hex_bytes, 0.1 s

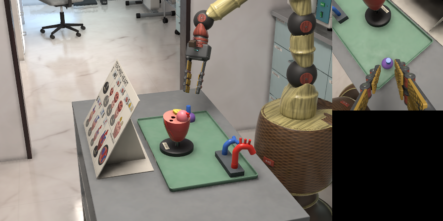R 100 737 1794, -17 88 -44, -92 1 39, 34. Base. Camera 870, 0 42 91, 100 1 0

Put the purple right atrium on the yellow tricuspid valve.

81F80587A7E67FF832BDC800800800
